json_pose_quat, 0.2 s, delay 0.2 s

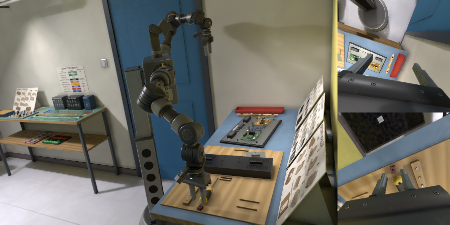R 116 -791 59, 0 1 -100, -73 68 1, 37. L 431 289 509, 0 0 -100, 44 90 0, 110. Base. Camera 25 -1750 738, 2 95 -30, 99 -7 -15
{"right": {"position": [0.116, -0.791, 0.059], "rotation": [0.001, -0.399, 0.917, 0.004], "gripper": 0.037}, "left": {"position": [0.431, 0.289, 0.509], "rotation": [0.001, -0.225, -0.974, -0.001], "gripper": 0.110}, "base": [0.000, 0.000, 0.000]}

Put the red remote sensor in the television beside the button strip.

{"right": {"position": [0.116, -0.791, 0.054], "rotation": [0.001, -0.399, 0.917, -0.001]}, "left": {"position": [0.430, 0.290, 0.509]}}
